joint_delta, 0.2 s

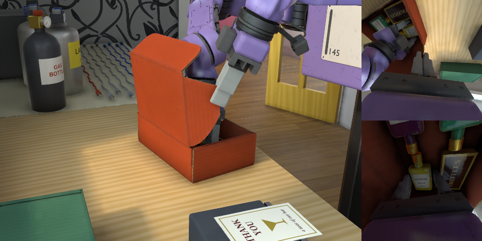R joints 101 13 69 71 -56 -74 -14, 609 -3 757, 18 17 -97, -98 3 -18, 58. L joints 114 30 73 80 -46 -78 36, 620 78 903, 26 -31 -91, 56 82 -12, 6. Torso joints 570. Base. Camera 1050 607 1119, -51 -78 -36, -84 55 0

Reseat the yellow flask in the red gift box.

R500499500499500500500497 L500501501501501501500494 B500500500
